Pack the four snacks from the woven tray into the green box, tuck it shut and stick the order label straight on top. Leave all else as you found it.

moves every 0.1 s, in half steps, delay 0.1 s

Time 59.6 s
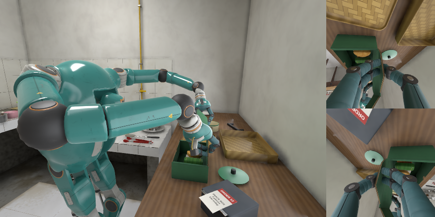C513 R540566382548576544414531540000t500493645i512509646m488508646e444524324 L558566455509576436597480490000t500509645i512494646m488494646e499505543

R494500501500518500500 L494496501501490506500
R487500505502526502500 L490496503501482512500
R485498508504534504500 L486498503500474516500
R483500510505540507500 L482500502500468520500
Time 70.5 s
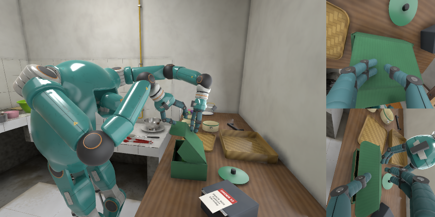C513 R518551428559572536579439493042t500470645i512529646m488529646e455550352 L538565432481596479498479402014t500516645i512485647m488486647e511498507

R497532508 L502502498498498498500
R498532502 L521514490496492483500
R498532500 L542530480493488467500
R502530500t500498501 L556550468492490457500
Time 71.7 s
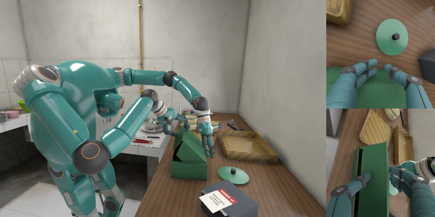C513 R521567430559572536579439493043t500469646i512529646m488529646e449558352 L555590418519594472496473404015t500516645i512485647m488484647e511509497

R510528497 Lm500501500
R506526499
R502526498t500501499
R500528498
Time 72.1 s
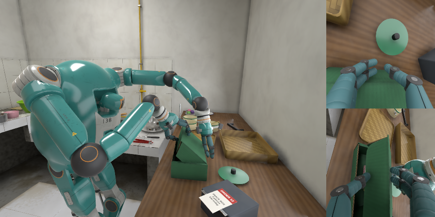C513 R522572429559572536579439493044t500468646i512529646m488530646e448560352 L555590418519594472495473404014t500516645i512485647m488485647e511509497

R498526498
R496524500
R496522500t500505499i500497499m500496499 Lm500499500
R494520499t500507499m500494499
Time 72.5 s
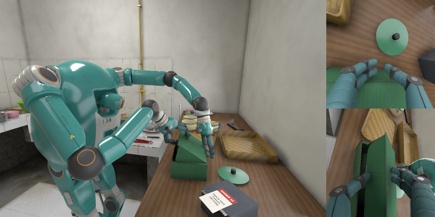C513 R521577430559572536579439493045t500468645i512529646m488531646e445563352 L555590418519594472495473404014t500516645i512485647m488486647e511509497

R494518499i500497500
Rt500506499
hold
hold
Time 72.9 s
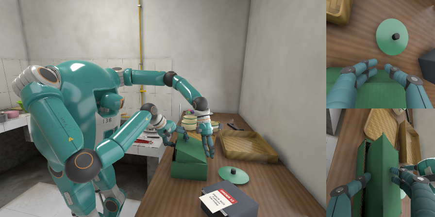C513 R520580430560572536578438493043t500470645i512528646m488531646e444564352 L555590418519594472495473404014t500516645i512485647m488485646e512509497

R500500498503500526500t500502500i500499500m500497500
R500498496509500551500t500499500i500500499m500499500e547460511
R502496496510502561500i500501500m500501500
R502502498510502561500i500502500
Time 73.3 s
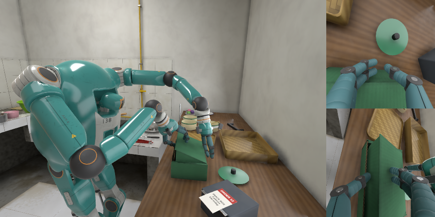C513 R519579430542582539590458491044t500468646i512527646m488533646e451558354 L555590418519594472495473404014t500516645i512485647m488485646e511509497

R500506500510500557500
R500510500509500551500 Lm500499501
R502514500508500541500m500498500
R502516500507500533500 L498502500
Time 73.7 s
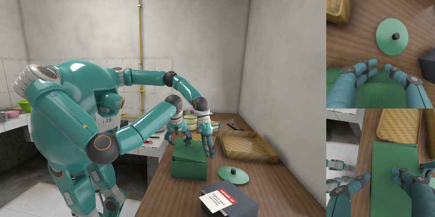C513 R519581430509589544599496489045t500469645i512529646m488534646e458552361 L555591418519594472495473404015t500516645i512485647m488485647e512509497

R500514500504500523500m500497500 L500496500502500500500
R500512500503500514500 L502488500504502498500t500496500i500504500m500505500
R500512500 L506474501506502497500t500495500i500505500m500506499
R498516500500500504500m500497501 L508464503511504495500i500505500m500507499
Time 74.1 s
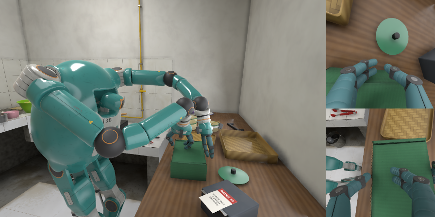C513 R520582430497588547599509489045t500469645i512529646m488533646e460551364 L555589418519595474494475403011t500515645i512486647m488486647e511508496

R496516500 L506458505517506494500t500495500i500505500m500506499
Ri500501500m500496501 L502460504521508494500t500495500i500505500m500505500
R494510499t500503500i500499500m500499501 L497470506523508494500t500495500i500505500m500505500
R492500497500500502500t500507499i500496500m500496501 L493482505523508494500t500499500i500501500m500501500
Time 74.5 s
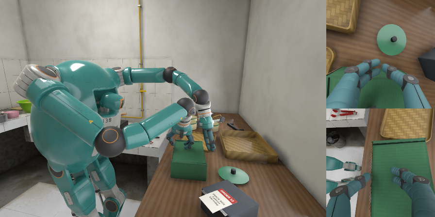C513 R520583430498588547599508489045t500469645i512529646m488532645e460551364 L555581419522596483490485402000t500509645i512491647m488493646e511503493

R489484487498498498500t500512497i500491498m500491499 L491490505517508494500t500495498i500505498m500504498
R491466475497498490500t500513497i500490498m500489499 L492496503513506495500t500488495i500510496m500509496
R495450455496498479500t500513496i500488497m500488498 Lt500483490i500514493m500514493
R496450437495496471500t500507498i500493499m500493499 Lt500486493i500511495m500511495
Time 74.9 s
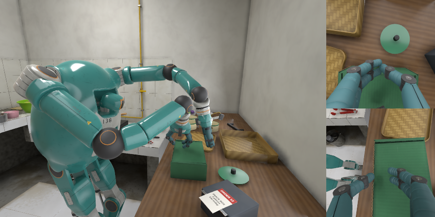C513 R518578426502589545599503490024t500482643i512520644m488524645e458550357 L554579420526597495484500401000t500504644i512497646m488497645e510499488

R499460417494494465500t500491504i500506503m500502502 Lt500494497i500505498m500506498
R498476405492494461500t500490504i500507503m500503502 L500502500t500501500i500500501m500500501
R497494397492494459500 Lt500501500i500499500m500499500
R497506393492492459500t500499501i500500501m500499501
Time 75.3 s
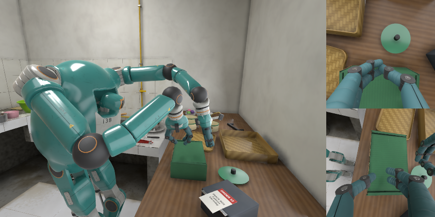C513 R518571410521589541598479494026t500479645i512521646m488522646e451550345 L554579421526597495484500401000t500504644i512497646m488497646e510499488

R495514393490492459500t500504500i500497500m500498500
R495516393490494459500t500501500i500498500 Li500501500m500501500
R497516391490494459500m500499500 Lt500499500
R497518391492494459500 Lm500502500
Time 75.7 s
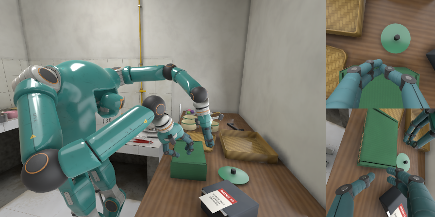C513 R518572387546581537587450501025t500479645i512521647m488521646e431554330 L554579420526597495484500401000t500505644i512496646m488496646e510499488

R497520395492494459500
R497524397492494459500
R501526398492492459500
R502528402492492459500
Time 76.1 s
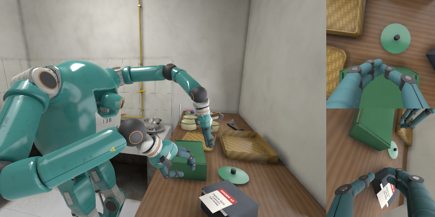C513 R518576365567565536567427508026t500478645i512521647m488521647e409556322 L554579420526597495484500401000t500505645i512496646m488496646e510499488

R501526412492494463500
R500524424493496469500
R502516444494498477500
R502512466495500485500
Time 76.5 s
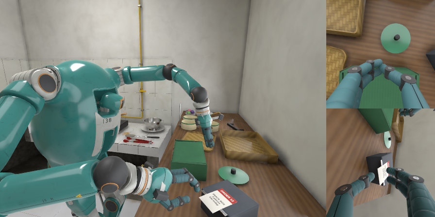C513 R518581344581546536543411515026t500478645i512521647m488521647e396559322 L554579420526597495484500401000t500505645i512496646m488497646e510499488

R501506486
R500504496
hold
hold
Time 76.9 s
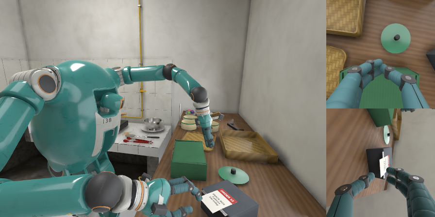C513 R519582341583543535539410517026t500478645i512521647m488521647e395560322 L554579421526597495484500401000t500505645i512496646m488497646e510499488

R510502503500498500500
R519504506t500503499i500497499m500497499
R531510511500498500500t500503500i500497500m500497500
R539514514500498500500t500502500i500498500m500498500
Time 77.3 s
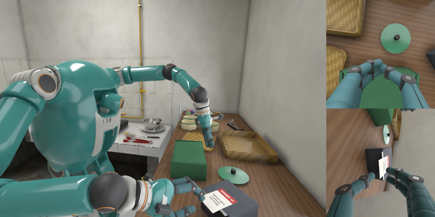C513 R523583342583542536539409517022t500480645i512519646m488519646e399561323 L554579420526597495484500401000t500505645i512496646m488497646e510499488

R541518516t500504499i500496499m500497499
R535518516t500500501i500499500m500499500
R527514513t500503499i500498499m500498499
R517508506t500500501i500500501m500499501
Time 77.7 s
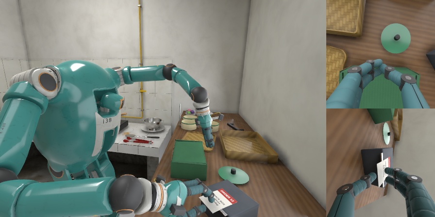C513 R530586345583542537539409517019t500482645i512517646m488518646e407563326 L554579421526597495484500401000t500505645i512496646m488497646e510499488

R508506503t500502499i500499500m500499500
Rt500500501i500500501m500500501
hold
Rt500502500i500496500m500497500
Rt500505500i500495500m500495500
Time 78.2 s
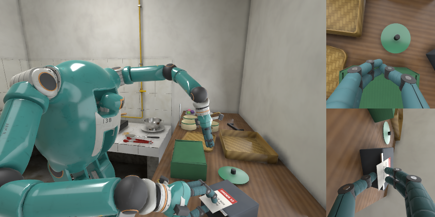C513 R531587345583542537539409517016t500483645i512516647m488517647e408563327 L554579420526597495484500401000t500505645i512496646m488497646e510499488

R500500500i500495500m500495500
Rt500504500i500495500m500495500
Rt500505500i500495500m500495500
Ri500495500m500495500
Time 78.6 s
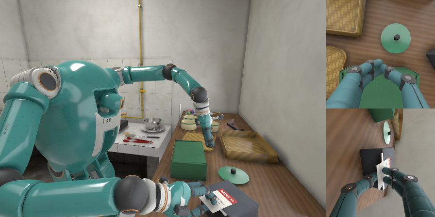C513 R531587345583542537539409517005t500488645i512510647m488511647e408563327 L554579421526597495484500401000t500505645i512496646m488497646e510499488

Rt500505500i500495500m500495500
Rt500505500i500499500m500495500
Rt500502499i500497499m500498499
Rt500505497i500495497m500496497
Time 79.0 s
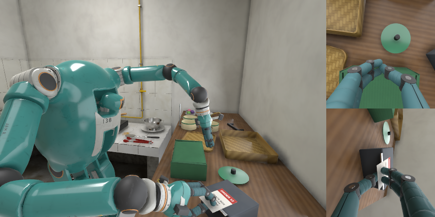C513 R531587345583542537539409517000t500491646i512508647m488508647e408563327 L554579421526597495484500401000t500505645i512496646m488497646e510499488

Rt500507495i500492496m500494496
Rt500507496
Rt500507497i500492497m500493498
hold
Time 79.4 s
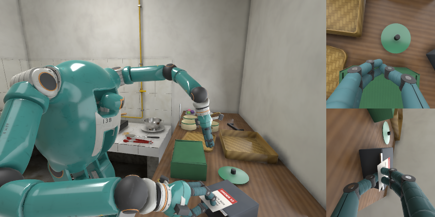C513 R531587345583542537539409517000t500492644i512507646m488508646e408563327 L554579421526597495484500401000t500505645i512496646m488497646e510499488

hold
hold
R498496500
R494490499
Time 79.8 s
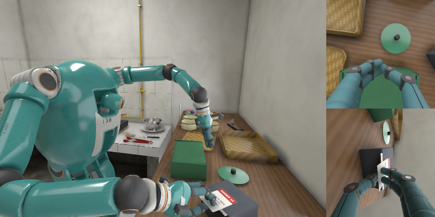C513 R531586345583542537539409517000t500492645i512507647m488507647e408563327 L554579421525597495484500401000t500505645i512496646m488497646e510499488

R488478501
R479462504500502500500
R477446512500506500500
R476438522500508502500
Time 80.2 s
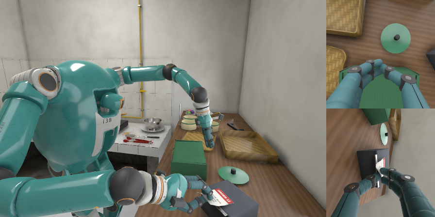C513 R528579347584543535539410516000t500493645i512506646m488506646e404560324 L554579420526597495484500401000t500505645i512496646m488497646e510499488

R480436540499512506500t500504498i500496498m500497498
R484438561499516508500
R489452581499522508500e527534533
R496470596499526508500
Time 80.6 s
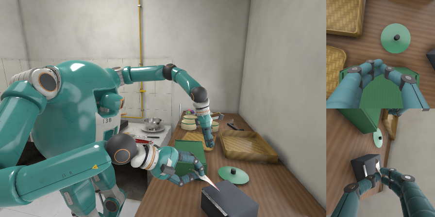C513 R524567359585547525546412512000t500493644i512506646m488506646e405562325 L554579420526597495484500401000t500505645i512496646m488497646e510499488

R499486606499528508500
R496498612499528508500
R496502614499528508500
R496502612497528508500
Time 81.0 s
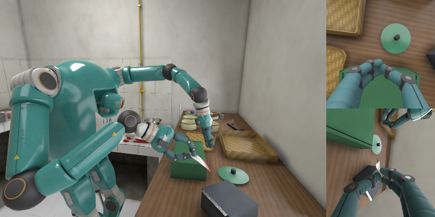C513 R523566382585552507552415503000t500493644i512506646m488506646e419573343 L554579420525597496484500401000t500505645i512496646m488497646e510499488

R495502610497528510500
R495504610497526510500
R499508606499522508500
R503512603499516506500
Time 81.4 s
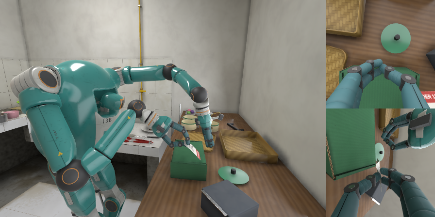C513 R522567405581558491557418493000t500493644i512506646m488506646e433578366 L554579421526597495484500401000t500505645i512496646m488497646e510499488

R508518593500510504500
R513522584e528492561
R513526566500502504500
R507530547499500506500
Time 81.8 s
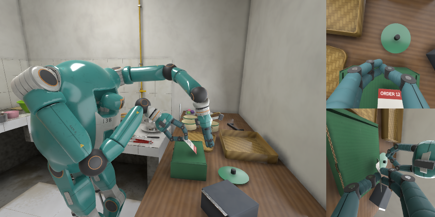C513 R524572422579560487559420491000t500493644i512506646m488506646e439577380 L554579421526597495484500401000t500505645i512496646m488497646e510499488

R499534526501500506500
R495534512501500506500
R492530503501500506500
R492526501
